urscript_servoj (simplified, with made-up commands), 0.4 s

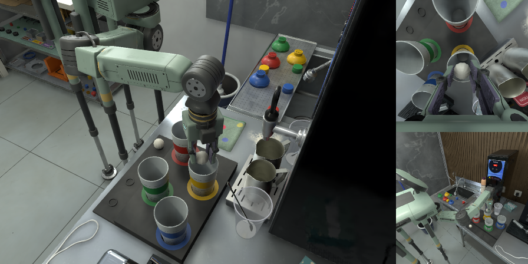R joints 75 110 -83 85 -70 99 -133, 697 -272 978, -1 0 -100, 57 82 0, 33. Torso joints 612. Base. Camera 980 -653 1578, -42 54 -73, 79 61 0
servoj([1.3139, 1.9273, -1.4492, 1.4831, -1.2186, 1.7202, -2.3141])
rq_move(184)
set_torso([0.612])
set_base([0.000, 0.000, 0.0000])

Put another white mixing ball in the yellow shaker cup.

servoj([1.3067, 1.9165, -1.4599, 1.4918, -1.2316, 1.7049, -2.3044])
rq_move(255)
set_base([0.000, 0.000, 0.0001])
